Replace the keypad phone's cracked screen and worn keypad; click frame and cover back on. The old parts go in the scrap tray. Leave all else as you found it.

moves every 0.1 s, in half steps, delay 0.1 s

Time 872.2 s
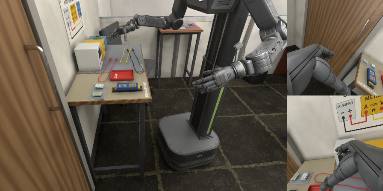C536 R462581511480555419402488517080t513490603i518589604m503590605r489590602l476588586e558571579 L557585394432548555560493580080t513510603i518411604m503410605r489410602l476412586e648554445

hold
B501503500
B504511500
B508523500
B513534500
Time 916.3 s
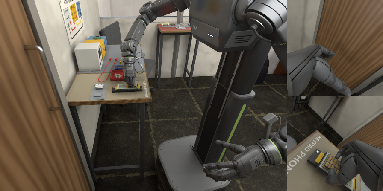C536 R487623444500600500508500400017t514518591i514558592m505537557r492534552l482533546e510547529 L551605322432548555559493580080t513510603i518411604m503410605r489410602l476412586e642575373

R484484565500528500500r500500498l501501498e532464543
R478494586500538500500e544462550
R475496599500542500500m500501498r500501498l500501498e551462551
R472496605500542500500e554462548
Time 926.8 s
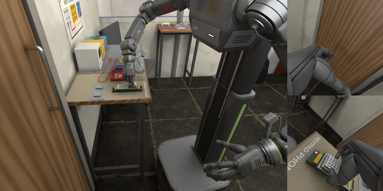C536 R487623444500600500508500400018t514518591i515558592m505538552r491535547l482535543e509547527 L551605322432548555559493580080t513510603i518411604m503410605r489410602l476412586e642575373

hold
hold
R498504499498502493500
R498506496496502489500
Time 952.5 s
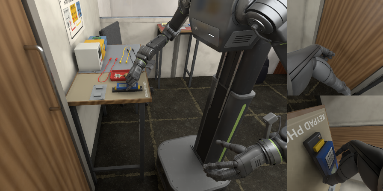C536 R481623443435576495507500400040t513503605i513575605m505537562r492534553l482533548e546575528 L551605322432548555559493580080t513510603i518411604m503410605r489410602l476412586e642575373

R502484504r499500502
R502484504501498498500r500500501l500500501
R502486504501498498500r500500501
hold
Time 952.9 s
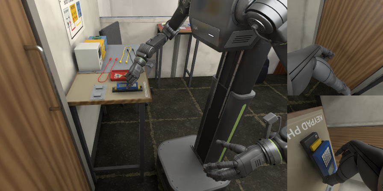C536 R481621443436576495508500400040t513503605i513575605m505537562r492534555l482533550e544573530 L551605322432548555559493580080t513510603i518411604m503410605r489410602l476412586e642575373

hold
hold
Rt500502500i500498500
Rt500507500i500492500
R500500500t500511500i500489500
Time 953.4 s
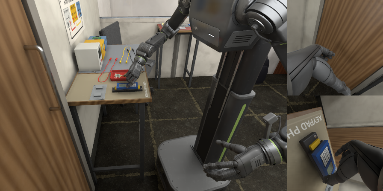C536 R481620443436577495508501400037t513505605i513573606m505537562r492534556l482533550e544573530 L551605322432548555559493580080t513510603i518411604m503410605r489410602l476412586e642575373

Rt500510500i500489500
Rt500509500i500490500
Rt500508500i500494500
R500500500t500503499i500493499
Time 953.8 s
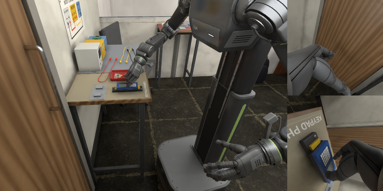C536 R481620443436577495508501400020t513516605i513561606m505537562r492534556l482533550e544573530 L551605322432548555559493580080t513510603i518411604m503410605r489410602l476412586e642575373

Rt502518495i503479493m500500498r500500498l500500498
Rt500501500i500498500m499500500r499500500l501500500
Rt500512497i501491497m500500499r500500499l500500499
R500500500t499493502i498512503m500500501r500500501l500500501
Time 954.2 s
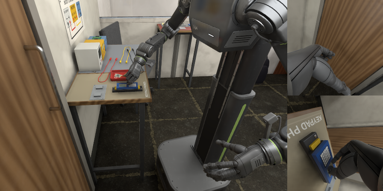C536 R481620443436577495508501400005t513526603i514550604m505537562r491534555l482533549e544573530 L551605322432548555559493580080t513510603i518411604m503410605r489410602l476412586e642575373

hold
R500502500
hold
R501502498i500501500
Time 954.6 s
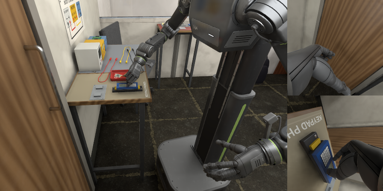C536 R481621443436577495508501400014t513521604i513558605m505537562r492534556l482533550e544573530 L551605322432548555559493580080t513510603i518411604m503410605r489410602l476412586e642575373

hold
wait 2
R500502500
R500508500
R500514500
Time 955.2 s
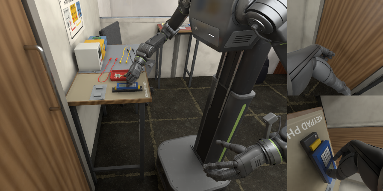C536 R481621443436577495508500400015t513520604i513558605m505537562r492534556l482533550e544573530 L551605322432548555559493580080t513510603i518411604m503410605r489410602l476412586e642575373

R500518500
R499522502
R499526502t502501500
R499528502
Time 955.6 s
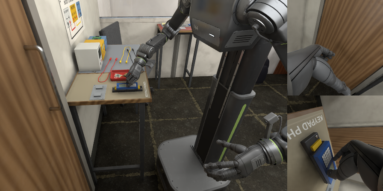C536 R481622443435576495508500400015t510520604i512558605m505537562r492534556l482533550e545574529 L552605322431548555559493580080t513510603i518411604m503410605r489410602l476412586e642575373

Rt504501500i501501501
hold
Rt505502500
hold
R497526503504500495500t506503500i501502501
R497524503t506499500i501506501
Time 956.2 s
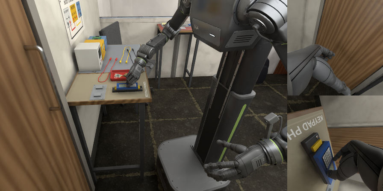C536 R481622443434575494508499400015t510519604i512557605m505537562r492534556l482533550e545574529 L552605322431548555559493580080t513510603i518411604m503410605r489410602l476412586e642575373

R497514503t507499500i501508501
R497502503t508498501i502509502
R497490503i502509502
R499482502t508497501i502509502
R500484500t505497500i501506500
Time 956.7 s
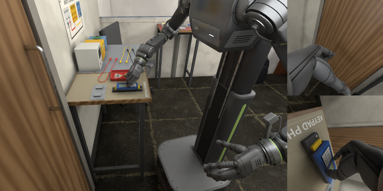C536 R481621443435576494508500400018t513519605i513562606m505537562r492534556l482533550e544573530 L551605322431548555559493580080t513510603i518411604m503410605r489410602l476412586e642575373

R502488501t499498500i499498499
Rt495500500i498496499
Ri499496499
hold
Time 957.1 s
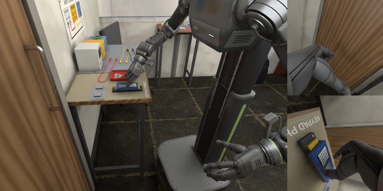C536 R481619443436577495508500400022t515516605i513564606m505537562r492534556l482533550e544573530 L551605322432548555559493580080t513510603i518411604m503410605r489410602l476412586e642575373

R500498500t499497500i500502500
R499482502t499491499i500508500
R498464506500498500500t499486499i500513500
R495454519499492504500t500483500i500516500
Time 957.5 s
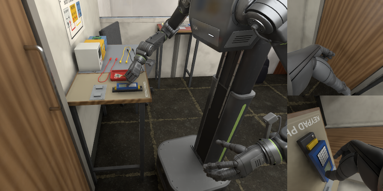C536 R481617443436577495508500400028t513511605i513568605m505537562r492534556l482533550e543571531 L551605322432548555559493580080t513510603i518411604m503410605r489410602l476412586e642575373

R491456532498484509500t500482499i500517499
R488460545497474513500t500486498i500513498
R485464552496470515500
R483470551495472512500t500496499
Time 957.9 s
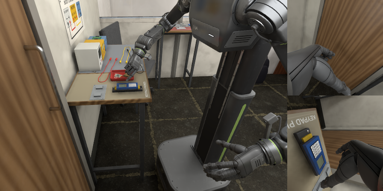C536 R479609449433573487519500402058t513492603i513587604m505537562r492534556l482533550e537556541 L551605322431548555559493580080t513510603i518411604m503410605r489410602l476412586e642575373

R488478542497478510500
R489482535498482509500
R491484532499484507500
R490484534499486507500
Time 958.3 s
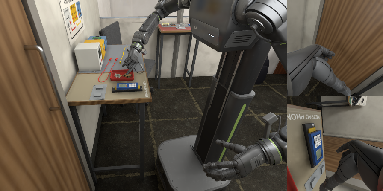C536 R477605456431568475533499406061t513489603i513589604m505537562r492534556l482533550e531539545 L551605322431548555559493580080t513510603i518411604m503410605r489410602l476412586e642575373

R490484534498486506500
R491484529496486507500
hold
R498492506
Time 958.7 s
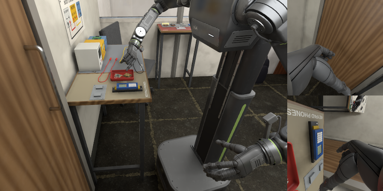C536 R475603461431566470540500408061t513489603i513589604m505537562r492534556l482533550e532535546 L551605322432548555559493580080t513510603i518411604m503410605r489410602l476412586e642575373

hold
hold
hold
hold
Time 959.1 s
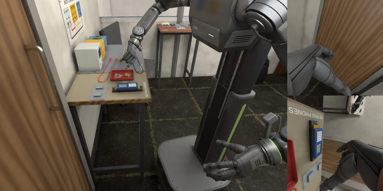C536 R475602462430564468542500409061t513489603i513589604m505537562r492534556l482533550e533535547 L551605322432548555559493580080t513510603i518411604m503410605r489410602l476412586e642575373

hold
R501500498
R503500497
hold
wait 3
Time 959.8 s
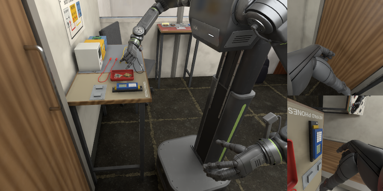C536 R475602462430564468542500409061t513489603i513589604m505537562r492534556l482533550e533535547 L551605322432548555559493580080t513510603i518411604m503410605r489410602l476412586e642575373

hold
hold
hold
hold
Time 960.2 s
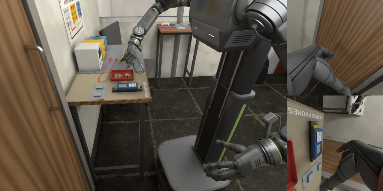C536 R475602462430564468542500409061t513489603i513589604m505537562r492534556l482533550e533535547 L551605322432548555559493580080t513510603i518411604m503410605r489410602l476412586e642575373

hold
hold
hold
hold
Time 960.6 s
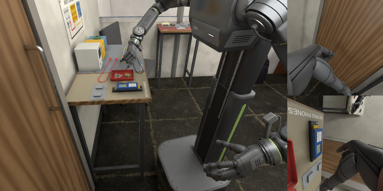C536 R475602462430564468542500409061t513489603i513589604m505537562r492534556l482533550e533535547 L551605322432548555559493580080t513510603i518411604m503410605r489410602l476412586e642575373

done
